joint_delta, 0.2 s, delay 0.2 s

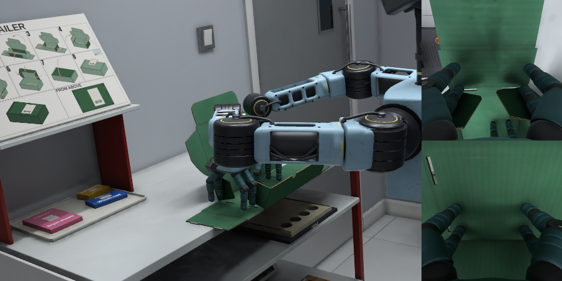R joints 97 12 -102 67 -79 83 143, 542 -39 866, 0 0 -100, -1 100 0, 81, tips 19 -49 131, 19 48 131, -19 51 131, -19 -49 131. L joints 96 37 -97 92 -88 85 55, 517 150 883, 7 0 -100, 100 0 7, 87, tips 18 52 131, 19 -51 131, -19 -51 131, -19 52 131. Torso joints 606. Base. Camera -377 1260 1412, 63 -74 -25, -78 -62 -11

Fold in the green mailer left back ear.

R491499494500494491498506t500499500i500503501m500498500r500501501 L487400507440508505544506t500503500i500496500m500494500r500507500 T499 B500500500
